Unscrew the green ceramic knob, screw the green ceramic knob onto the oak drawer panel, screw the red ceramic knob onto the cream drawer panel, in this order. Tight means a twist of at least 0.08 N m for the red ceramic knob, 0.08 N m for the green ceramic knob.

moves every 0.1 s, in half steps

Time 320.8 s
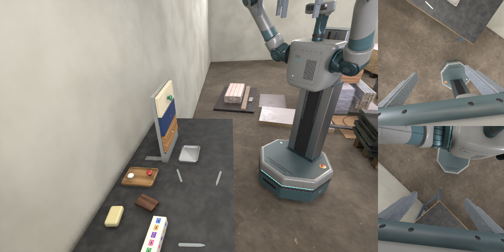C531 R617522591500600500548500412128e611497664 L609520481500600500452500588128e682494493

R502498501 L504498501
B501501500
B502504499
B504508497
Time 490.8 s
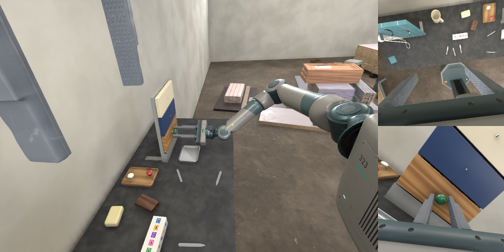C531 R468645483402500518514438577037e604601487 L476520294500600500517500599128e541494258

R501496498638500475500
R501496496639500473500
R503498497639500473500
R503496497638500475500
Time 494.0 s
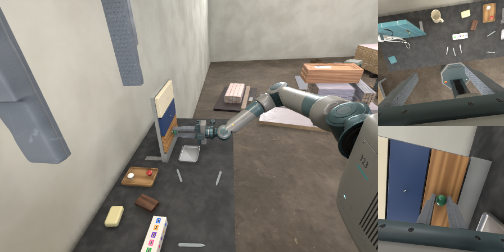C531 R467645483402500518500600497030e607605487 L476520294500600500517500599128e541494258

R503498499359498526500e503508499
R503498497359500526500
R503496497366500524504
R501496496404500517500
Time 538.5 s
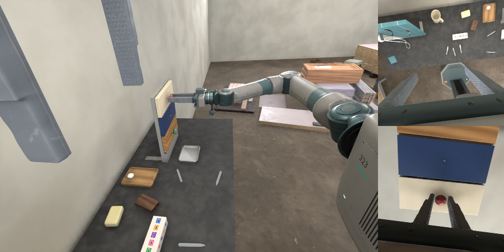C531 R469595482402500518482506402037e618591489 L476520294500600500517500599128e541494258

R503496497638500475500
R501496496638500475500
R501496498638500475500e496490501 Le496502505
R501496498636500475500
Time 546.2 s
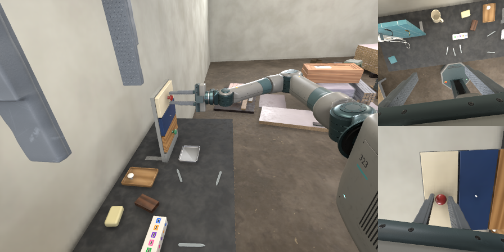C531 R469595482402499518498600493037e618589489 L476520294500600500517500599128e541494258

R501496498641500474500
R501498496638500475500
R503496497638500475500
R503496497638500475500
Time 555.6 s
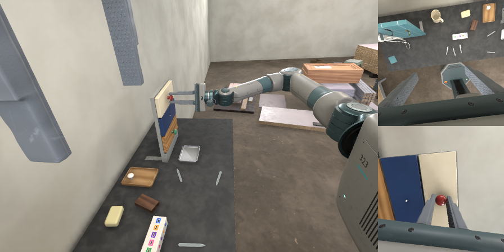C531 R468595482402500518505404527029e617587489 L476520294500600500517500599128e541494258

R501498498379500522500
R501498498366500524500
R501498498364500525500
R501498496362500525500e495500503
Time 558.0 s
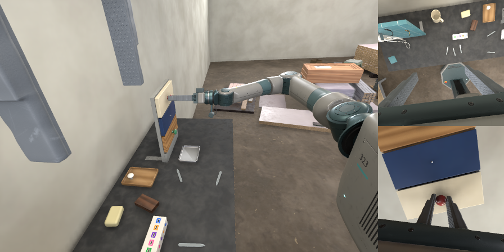C531 R468595482402500519483454413029e617591489 L476520294500600500517500599128e541494258

R501496496406500518500
hold
hold
hold
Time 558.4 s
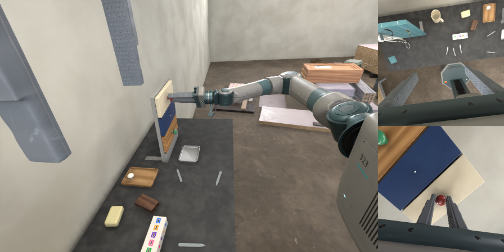C531 R468595482402500518488422439029e617591489 L476520294500600500517500599128e541494258

hold
hold
R501496498504498499514
R501496498513498498508
R501496498551500491500
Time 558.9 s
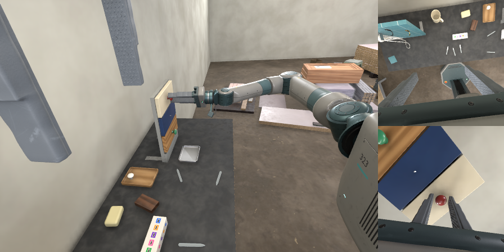C531 R468595482402500518488423437037e617591489 L476520294500600500517500599128e541494258

R503496497593500484500
R503498497623500477500
R503498497634500474500
R501496498636500475500
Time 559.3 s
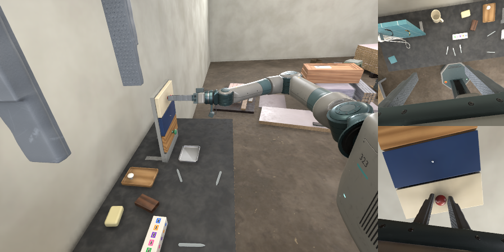C531 R468595482402500518482476405037e617591489 L476520294500600500517500599128e541494258

R501498498636500475500
R501496498638500475500
R503498497638500475500
R503496497638500475500
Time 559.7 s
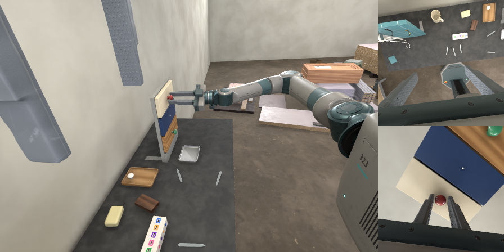C531 R468595482402500518484546412037e617590489 L476520294500600500517500599128e541494258

R503496497638500475500
R501496498638500475500
R501496498638500475500e496490501 Le494504504
R501498498638500475500
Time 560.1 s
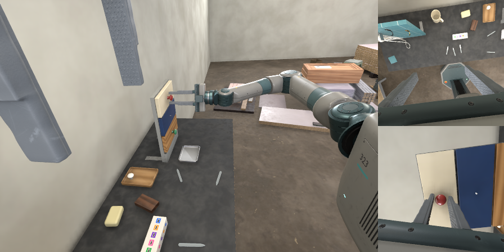C531 R468595482402500518497599484037e617590489 L476520294500600500517500599128e541494258

R503496497638500475500
R503496497639500473500
R503496497638500475500
R501496496638500475500
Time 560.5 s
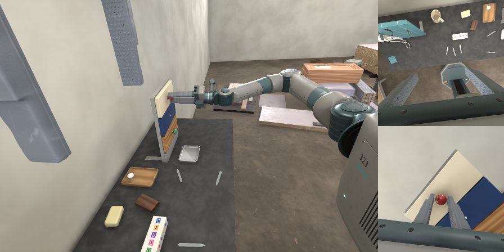C531 R468595482402500518511579560037e617588489 L476520294500600500517500599128e541494258

R501498498638500475500
R501498498638500475500
R503496499638500475500
R503496497636500475500
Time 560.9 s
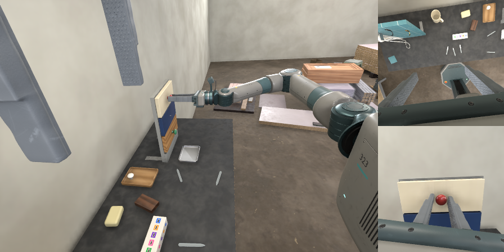C531 R468595482402500517517518597037e617588489 L476520294500600500517500599128e541494258

R503496497636500475500
R501496496638500475500
R501498496639500473500
R501496498638500475500
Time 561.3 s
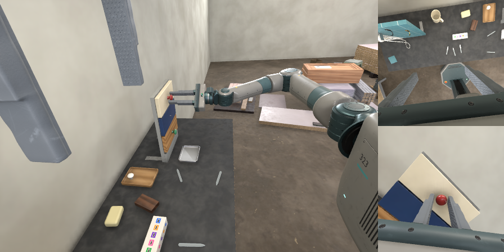C531 R468595482402500518513432572037e617588489 L476520294500600500517500599128e541494258

R503498497630500475500e496490501 Le494504504
R503496499592500483500
R503496497549500491500
hold
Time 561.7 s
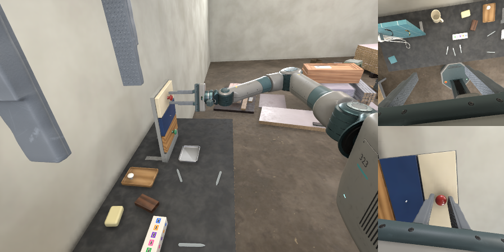C531 R468595482402500518504403522037e617586489 L476520294500600500517500599128e541494258

R501496496504500499494
hold
R501496498500500500494
hold
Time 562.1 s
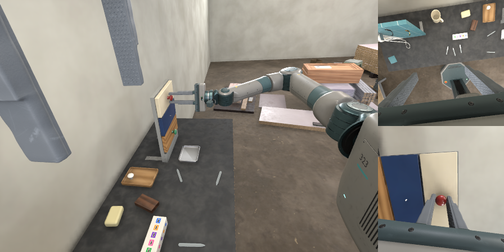C531 R468595482402500518503402520029e617586489 L476520294500600500517500599128e541494258

R503498499493500502500
R501498498455500509500
R501498498411500515494
R501498498379500522500
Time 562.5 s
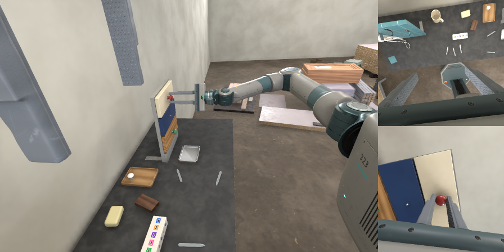C531 R468595482402500518507409541029e617587489 L476520294500600500517500599128e541494258

R501498498366500524500
R501498498364500525500
R501498498362500525500
R501500496362500525500
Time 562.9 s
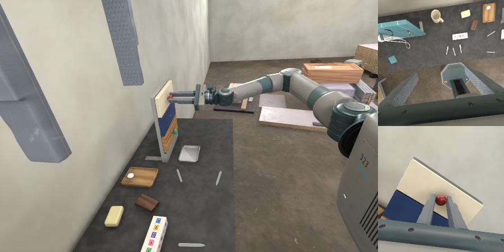C531 R468595482402500518517467593029e617588489 L476520294500600500517500599128e541494258

R501500496362500525500
R501500496362500525500
R501500496362498525500
R501500496362498525500e496500501
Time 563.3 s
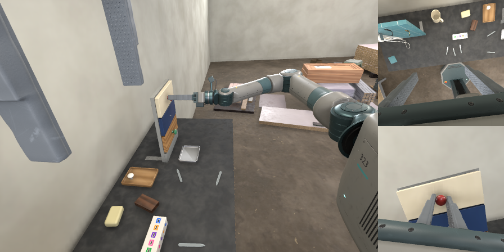C531 R468595482402499518515548587029e617589489 L476520294500600500517500599128e541494258

R502500494362500525500 Le497504510
R502498494360500524500
R500498494359500526500e495504503
R500498494361498527500
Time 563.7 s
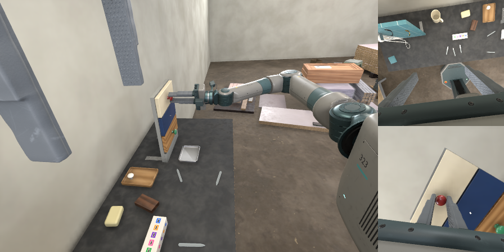C531 R468595482402500518506594533029e617589489 L476520295500600500517500599128e541494258

R500498494362498525500
R500498494362498525500
R500496494362500525500
R500496494362500525500
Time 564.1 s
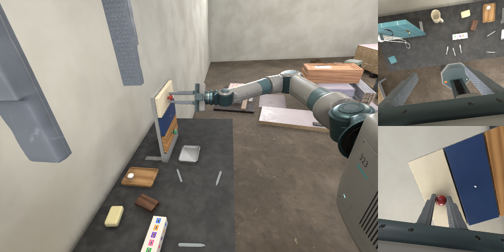C531 R468595482402500518489583445029e617590489 L476520294500600500517500599128e541494258

R502496494362500525500
R502496494361498527500
R502496494361498527500e497500501
R502496494361498527500
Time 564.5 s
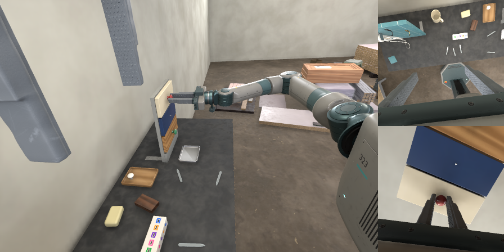C531 R468595482402500519482514403029e617591489 L476520294500600500517500599128e542494258

R501496496362500525500
R501496496362500525500
R501496496370500525500
R501496496408500519500
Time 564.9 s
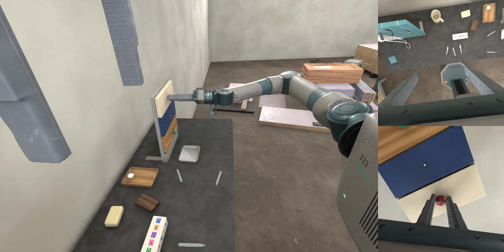C531 R468595482402501518485437424029e617591489 L476520294500600500517500599128e542493258

R501496498451500509500
hold
hold
hold
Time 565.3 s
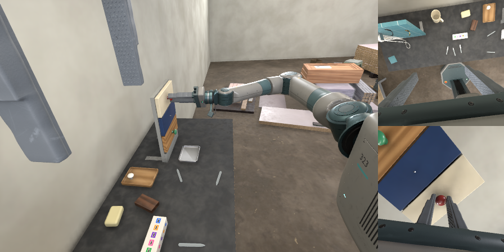C531 R468595482402501518488422439029e617592489 L476520294500600500517500599128e542493258

R501496498504500501515
R501496498515500499508
R501498496551500491500
R503496497592500483500
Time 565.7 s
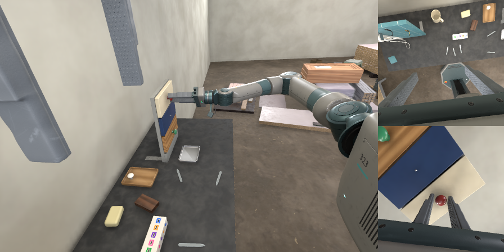C531 R468595482402500518487428431037e617592489 L476520294500600500517500599128e542493258

R503496497621500478500
R503496499634500476500
R503496499636500475500
R503498499639500473500
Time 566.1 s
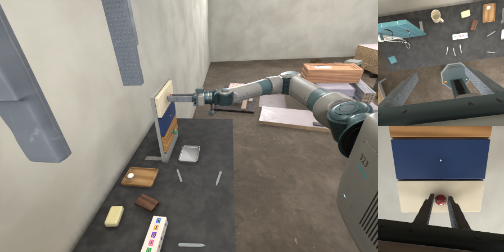C531 R468595482402500518482495402037e617591489 L476520294500600500517500599128e542493258

R501496496638500475500
R501498496638500475500e496490501 Le494504504
R501496496638500475500
R503496499638500475500
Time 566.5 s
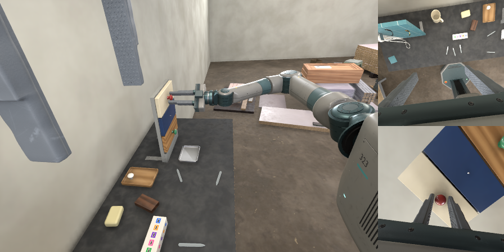C531 R468595482402500518487570430037e617590489 L476520294500600500517500599128e542494258

R503498497639500473500
R503498499638500475500
R501496496638500475500
R501496498638500475500
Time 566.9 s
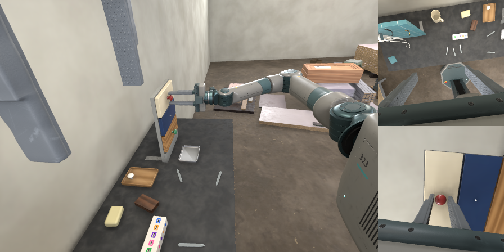C531 R468595482402500518500600504037e617589489 L476520294500600500517500599128e542494258

R501496496638500475500
R501496496638500475500
R503496497638500475500
R503496497638500475500
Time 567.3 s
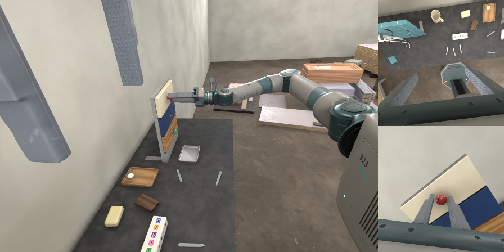C531 R468595482402500517513565575037e617589489 L476520294500600500517500599128e542494258

R503498499638500475500
R501496498638500475500
R501498498638500475500
R501496496638500475500
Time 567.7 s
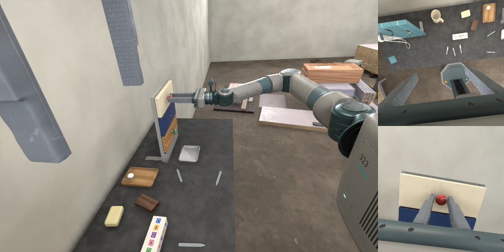C531 R468595482402500517517488598037e617588489 L476520294500600500517500599128e542494258

R503498497636500475500e496490501 Le494504504
R503496497636500475500
R503496499638500475500
R501498498632500475500
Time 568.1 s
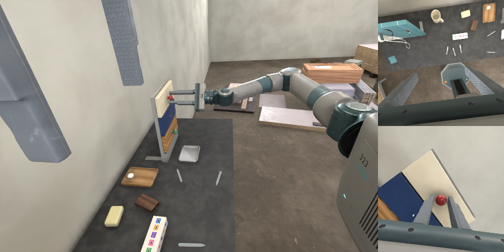C531 R468595482402500517510419557037e617587489 L476520294500600500517500599128e541494258

R501498498594500482500
hold
hold
R503496497504500499494
